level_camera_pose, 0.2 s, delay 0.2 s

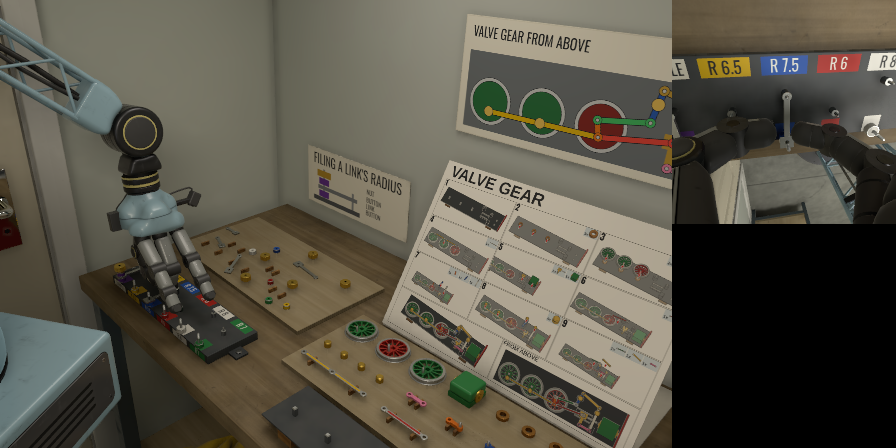R -303 570 918, 9 99 -12, 63 -15 -76, 13, tips 0 -19 158, 30 124 157, 0 17 160, -30 124 157. Base. Camera 612, 1 44 90, 100 -1 0
R424642480509599488563485424013t500500500i500500500m500500500r500500500 B500500500

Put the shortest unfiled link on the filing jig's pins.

R431636502502599490520490403013i500501500
